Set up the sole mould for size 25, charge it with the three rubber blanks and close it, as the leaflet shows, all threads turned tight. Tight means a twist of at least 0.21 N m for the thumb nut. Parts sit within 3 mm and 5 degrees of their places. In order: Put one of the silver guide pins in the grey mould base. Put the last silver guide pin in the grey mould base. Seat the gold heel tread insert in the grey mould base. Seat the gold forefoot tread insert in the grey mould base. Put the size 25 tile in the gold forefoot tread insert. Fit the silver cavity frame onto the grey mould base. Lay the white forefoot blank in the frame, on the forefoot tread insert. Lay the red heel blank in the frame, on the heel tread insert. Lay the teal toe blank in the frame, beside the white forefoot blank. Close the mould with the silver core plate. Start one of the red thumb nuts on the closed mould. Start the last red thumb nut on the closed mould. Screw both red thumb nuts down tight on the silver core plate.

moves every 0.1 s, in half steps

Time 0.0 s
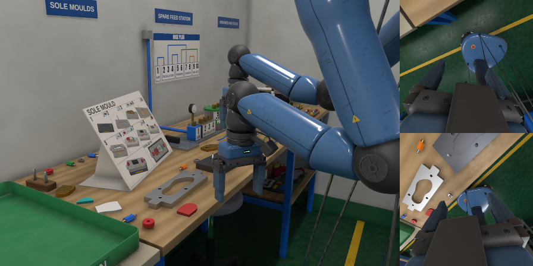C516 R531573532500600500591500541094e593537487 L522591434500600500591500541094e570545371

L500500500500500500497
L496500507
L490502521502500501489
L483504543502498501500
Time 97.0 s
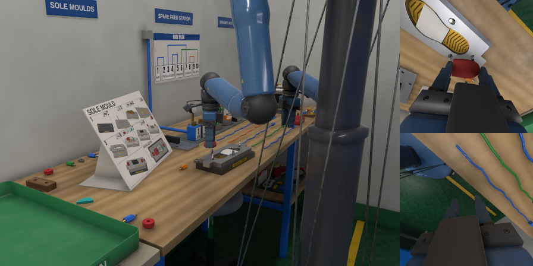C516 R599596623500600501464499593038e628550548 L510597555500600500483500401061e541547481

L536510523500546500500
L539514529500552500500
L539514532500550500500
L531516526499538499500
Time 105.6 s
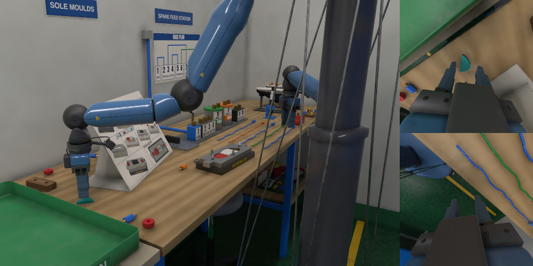C516 R599596622500600501464499593038e628550548 L412614484500600500471500596046e490541499

L500518500
L501524499
L501524499500498500500
L499518499
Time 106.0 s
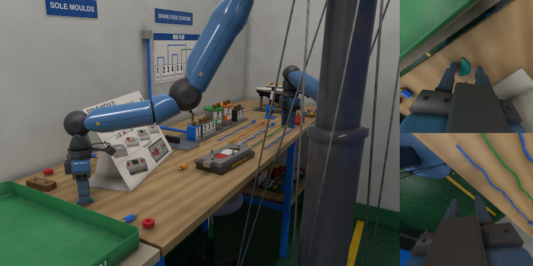C516 R599596622500600501464499593038e628550548 L412619484500600500471500596046e489541499

L500508500
hold
L501498501500500500471
L500498500
hold
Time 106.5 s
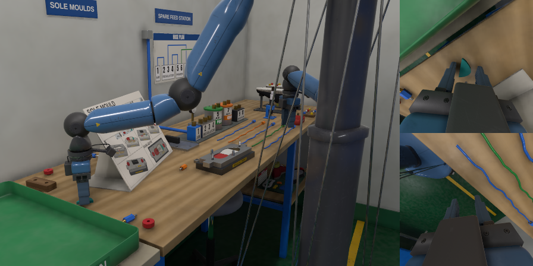C516 R599596622500600501464499593038e628550548 L412620484500600500471500596046e488541499

hold
hold
hold
hold
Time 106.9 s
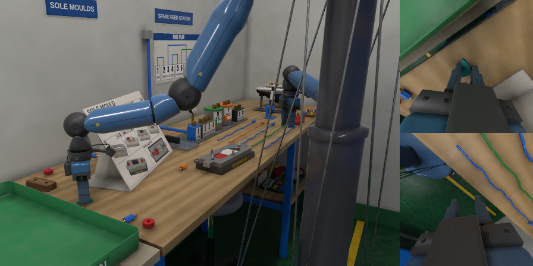C516 R599596622500600501464499593038e628550548 L412620484500600500471500596024e488541499

hold
L500500500500500500492
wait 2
L500492500
L500482500
L501464499
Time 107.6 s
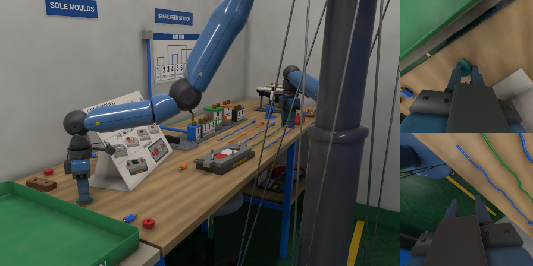C516 R599596622500600501464499593038e628550548 L412618484500600500471500596024e489541499

L504448499
L513438493500502500500
L527438488500504500500
L549450476500506500500
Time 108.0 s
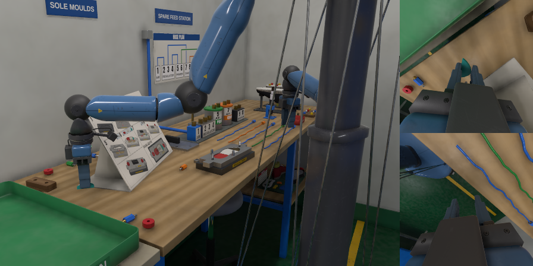C516 R599596622500600501464499593038e628550548 L415605482499600500472500596024e494543499

L569466468500508500500
L583482474501512499500
L588494488500516497500
L582500519499516499500
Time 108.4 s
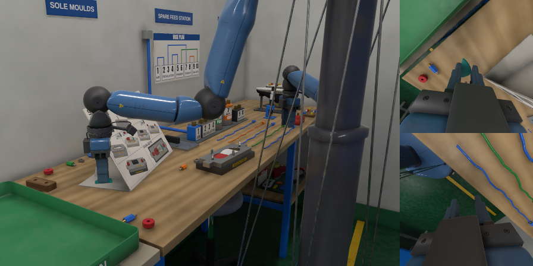C516 R599596622500600501464499593038e628550548 L432600477500600500481500598024e509548500

L571502551500518500500
L562502582500520500500
L553502602500520500500
L550500610500520500500
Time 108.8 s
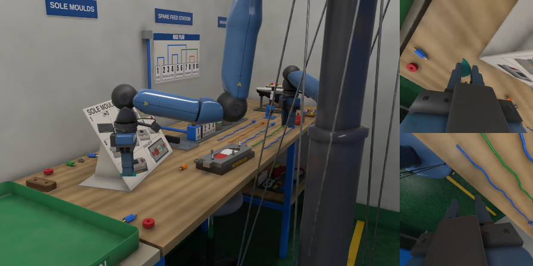C516 R599596622500600501464499593038e628550548 L446601494499600499495500600024e525551506

L550500610501520499500
L550500610501520499500
L548502611501522499500
L550502613503522500500
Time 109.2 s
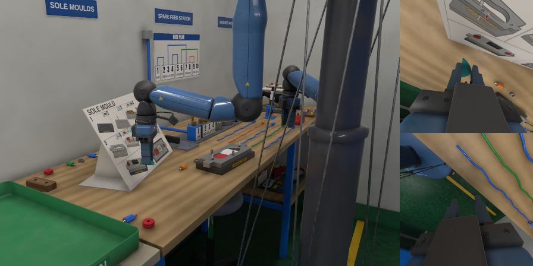C516 R599596622500600501464499593038e628550548 L456600515500600499509501600024e536551506

L550500613503520500500
L550500610501520499500
L551500609501520499500
L559502605501520499500
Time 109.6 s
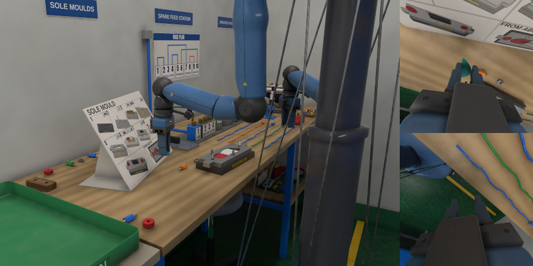C516 R599596622500600501464499593038e628550548 L467600539500600499525501597024e537550502

L569502595501520499500
L580500581503518500500
L593500571503516500500
L603500562501516499500
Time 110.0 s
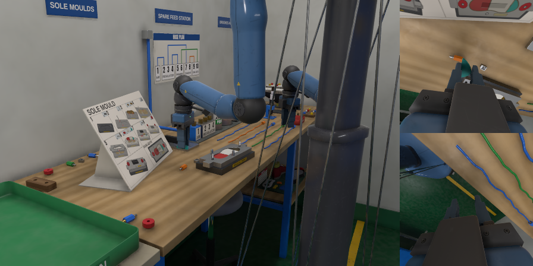C516 R599596622500600501464499593038e628550548 L486601560499600500540501592024e536550498

L609500553501516499500
L611502552501514499500
L611502552500514497500
L611502552500516497500
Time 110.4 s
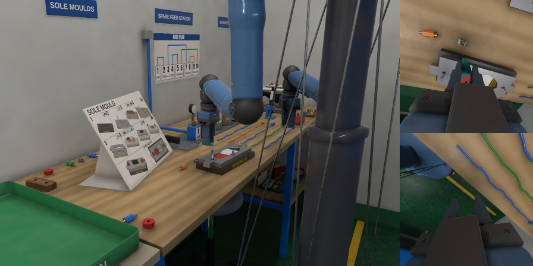C516 R599596622500600501464499593038e628550548 L511601571499600499551501586024e533550495

L609500553501516499500
L598502547501512499500
L583504540500510497500
L559510530500508497500
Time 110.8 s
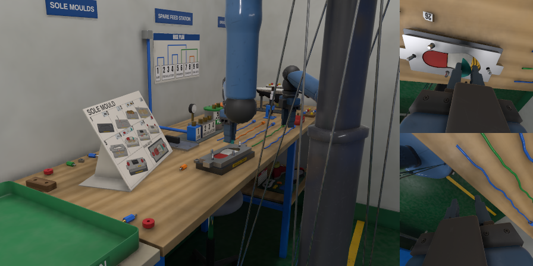C516 R599596622500600501464499593038e628550548 L530601580499600500559501581024e529551502

L538514519501506499500
L518518510
L506520503
L499518501
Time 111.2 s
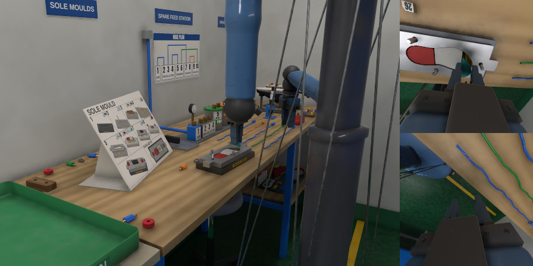C516 R599596622500600501464499593038e628550548 L537604584499600500562500579024e529551504

L500514500
L500506500
hold
L500500500
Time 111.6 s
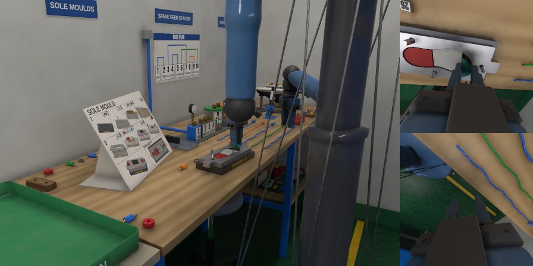C516 R599596622500600501464499593038e628550548 L537607584500600500562500579024e529551504

hold
hold
L497502503499498499500
L496504507
L497506506500498500500
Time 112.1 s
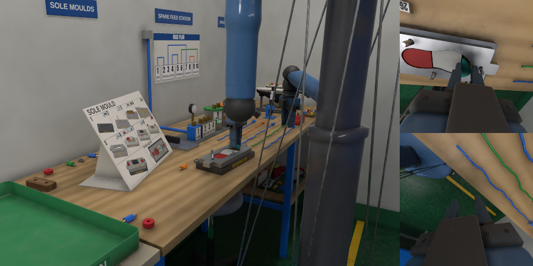C516 R599596622500600501464499593038e628550548 L536608585500600500561500579024e529551505

L500508503
L501508499
L501506499
L500506500
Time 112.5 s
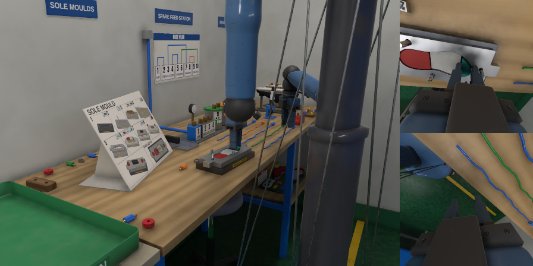C516 R599596622500600501464499593038e628550548 L537609585500600500560500580024e529551505

L500508500
hold
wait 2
L500500500500500500510
L500500500500500500507
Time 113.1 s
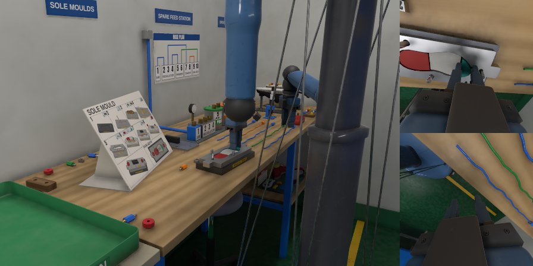C516 R599596622500600501464499593038e628550548 L537610585500600500560500580024e529551505

hold
hold
L500496500
L500488500
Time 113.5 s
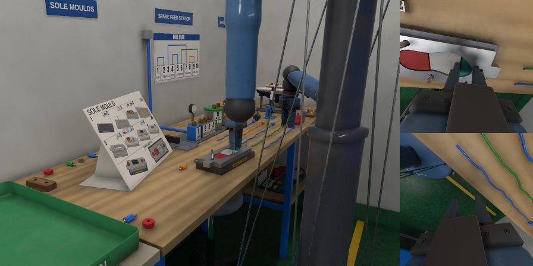C516 R599596622500600501464499593038e628550548 L536610585500600500560500580031e529551505

L500478500
L500470500
L496466501
L490468507
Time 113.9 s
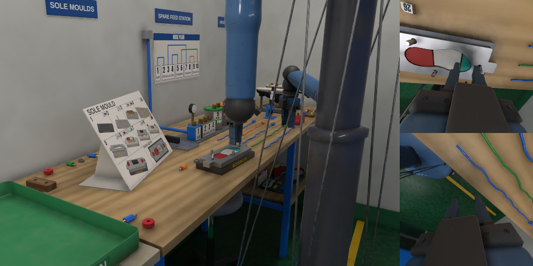C516 R599596622500600501464499593038e628550548 L536604585500600500560500580031e529551505

L474474516
L454484530500498500500
L434494544500496500503
L414500555499496501500
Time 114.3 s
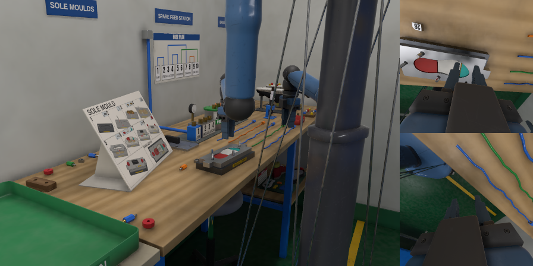C516 R599596622500600501464499593038e628550548 L527600591500600500559500581031e529551512

L402502563499496501500
L400502566500496500500
L398502567500496500500
L397500566501496501500
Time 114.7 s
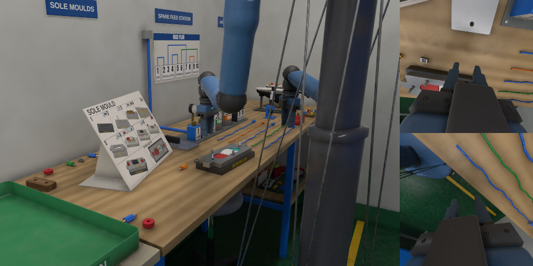C516 R599596622500600501464499593038e628550548 L505601605501600499557500582034e524548529

L397500566501496501503
L397502566501496501500
L401504564501496501500
L407508562501496501500
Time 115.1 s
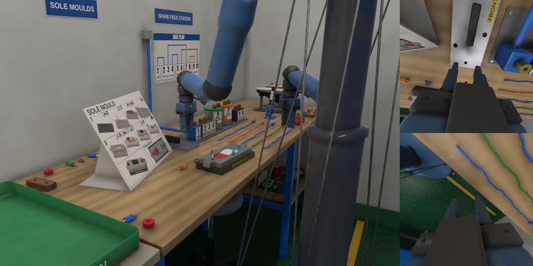C516 R599596622500600501464499593038e628550548 L482602620501600499554500584037e513540546

L420512555
L440516541500498503500
L461518526
L483518511
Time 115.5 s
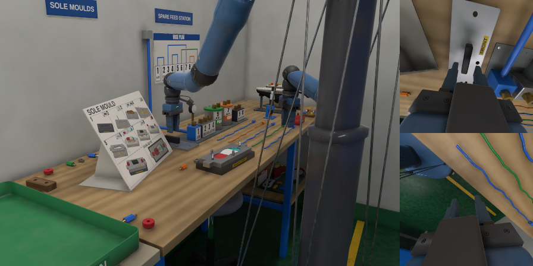C516 R599596622500600501464499593038e628550548 L468605629500600499553501585037e503529559

L494512503
hold
L501500501
hold
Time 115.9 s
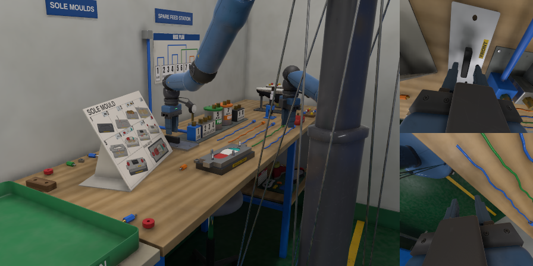C516 R599596622500600501464499593038e628550548 L467607629500600500553501585037e502528560

hold
hold
L501512499501498499500
L500524497
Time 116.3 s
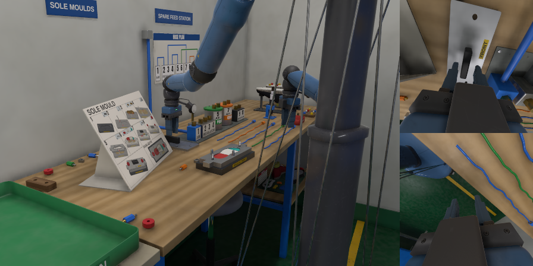C516 R599596622500600501464499593038e628550548 L467609629500600500552500585037e502528560

L500532497
L500534500
L501532501
L501524501
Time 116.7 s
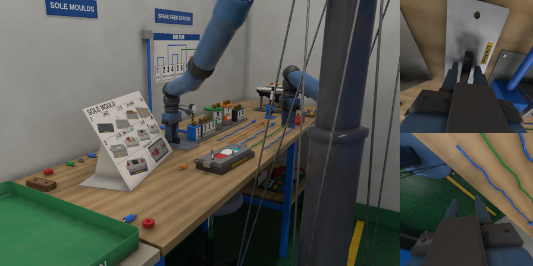C516 R599596622500600501464499593038e628550548 L467616629500600500552500585037e500525564

L500512500
hold
hold
L501500499500500500469
hold
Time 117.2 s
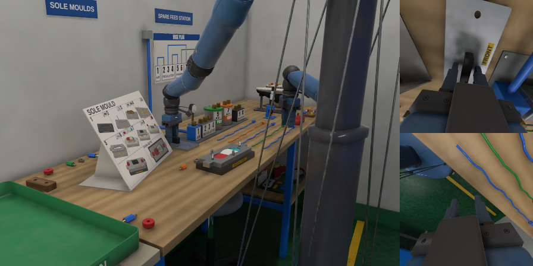C516 R599596622500600501464499593038e628550548 L467617629500600500552500585037e500523565

L500500500
hold
hold
hold
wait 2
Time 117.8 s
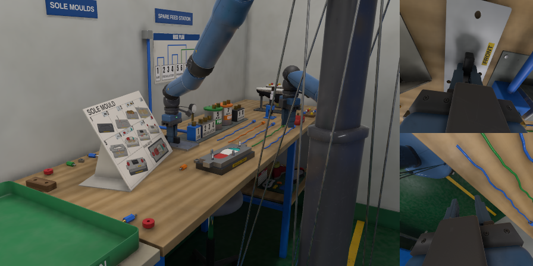C516 R599596622500600501464499593038e628550548 L467617629500600500552500585018e500523565

L500492500
L500478500
L499450501
L501428499500502500500
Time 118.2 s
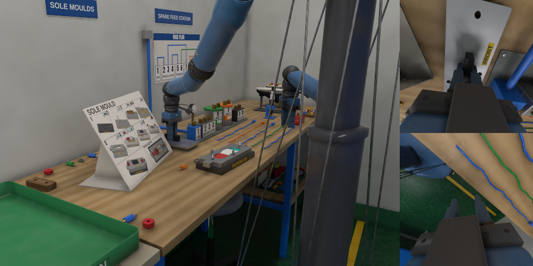C516 R599596623500600501464499593038e628550548 L467612629500600500552500585018e501527562

L512420486500510500500
L525426471500522500500
L544450447500538500500
L560472426500554500500
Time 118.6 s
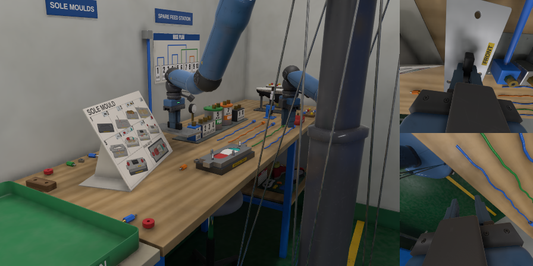C516 R599596622500600501464499593038e628550548 L472598623500600500566500575018e508536551

L571488412500564500500
L578492408501568499500
L580496407500570500500
L581496408500572500500
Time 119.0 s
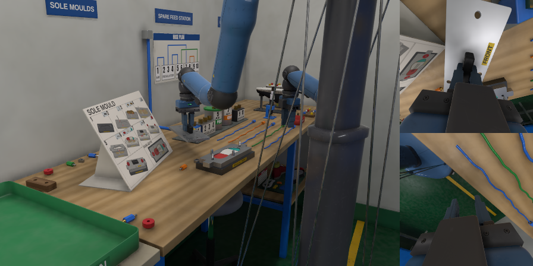C516 R599596622500600501464499593038e628550548 L487597605501600500592499540018e520547530

L584496411500572500500
L590496417500574500500
L594496421500576500500
L592498426500574500500
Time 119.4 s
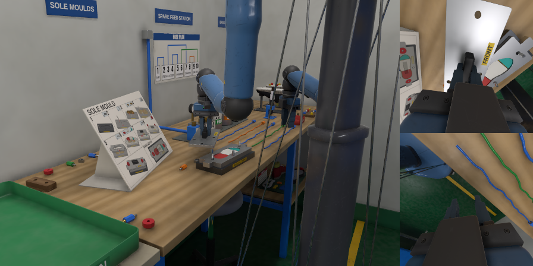C516 R599596622500600501464499593038e628550548 L508597584500600500597500477018e529551508

L586500434500562500500
L579500447499548499500
L557502464499530499500
L534504481500516500500
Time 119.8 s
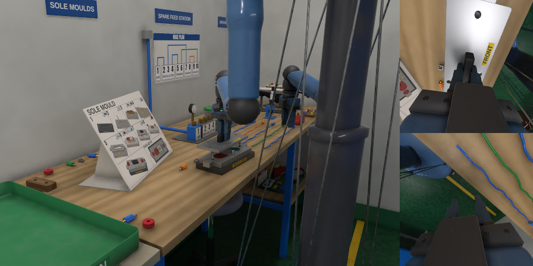C516 R599596622500600501464499593038e628550548 L524597572500600500582500443018e531550494

L517500495
hold
L501496501
hold
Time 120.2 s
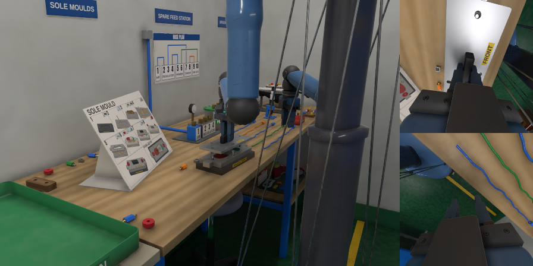C516 R599596622500600501464499593038e628550548 L526598572500600500581500441018e530550492

hold
hold
hold
L503500500
L503504500497500500500
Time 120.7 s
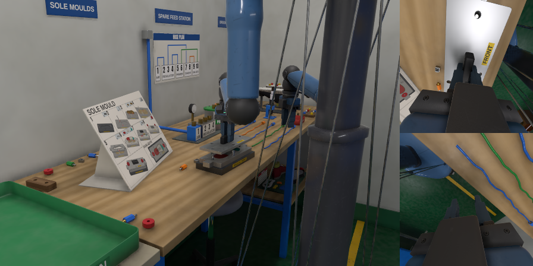C516 R599596622500600501464499593038e628550548 L527599571500600500581500441018e530550492

L501504499
L500504500500500500500
L500506500
L500506497
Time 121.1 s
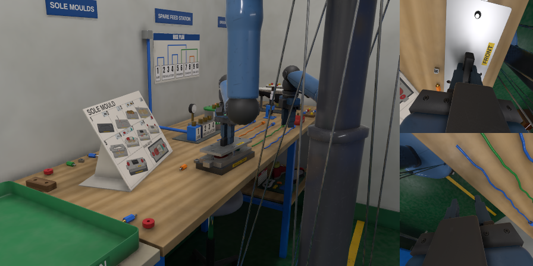C516 R599596622500600501464499593038e628550548 L527601572500600499581499441018e530550493

L501506499
L500506500
L500506500
L500504500
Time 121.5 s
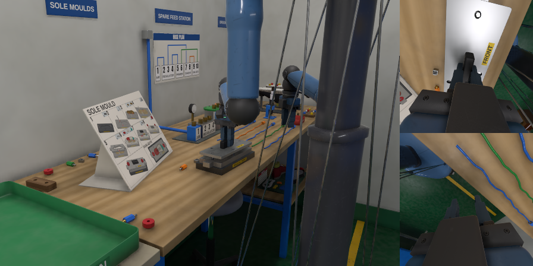C516 R599596622500600501464499593038e628550548 L527603571500600499581499441018e530550492

L501504499
L501506499
L501506499
L500506500
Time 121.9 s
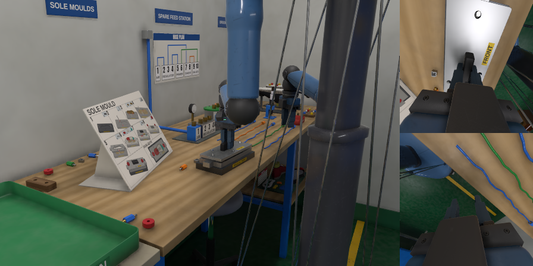C516 R599596622500600501464499593038e628550548 L527606571500600499581499441018e530550492

L500506500
L500502500
hold
hold
L501502499500500500510
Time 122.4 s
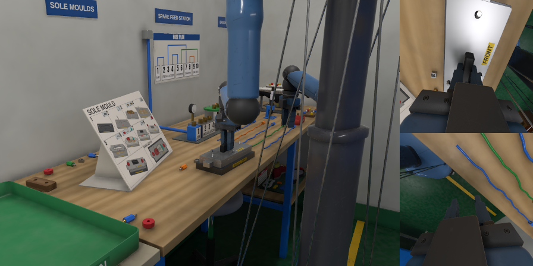C516 R599596622500600501464499593038e628550548 L527607572500600500581500441018e530550492

hold
hold
hold
hold
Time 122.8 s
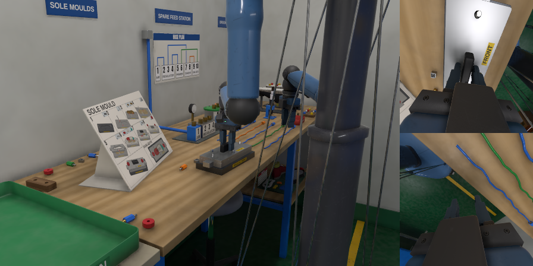C516 R599596622500600501464499593038e628550548 L527607571500600500581500441028e530550492

hold
R493498498499502501503 L500496500
R482498495498502504500 L500488500
R462498489497506511507 L500480500
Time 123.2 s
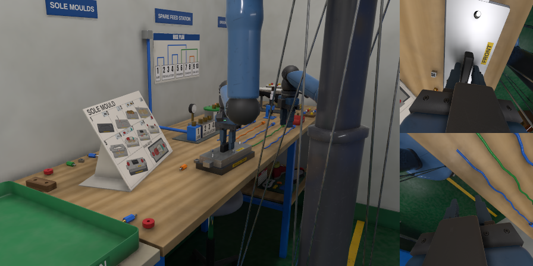C516 R596596621498600500465499594045e628550548 L527605571500600500581500441028e530550492

R441496485494510517500 L500472500
R428496483493512518505 L499468499501500499500
R425496483492512521500 L494466497504498496500
R435496484494510520500 L492470491507498493500
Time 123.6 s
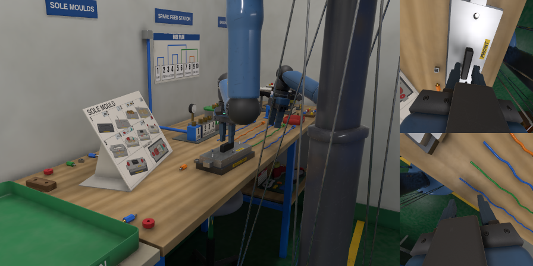C516 R581595618483599496474499597050e628550550 L526598571502600502581499442028e531550491

R455496488497506514500 L490478490510498493500
R473498492497504508500 L492486489510496493500
L493492490510496493500
R497498500500500500503 L494496494509498495500
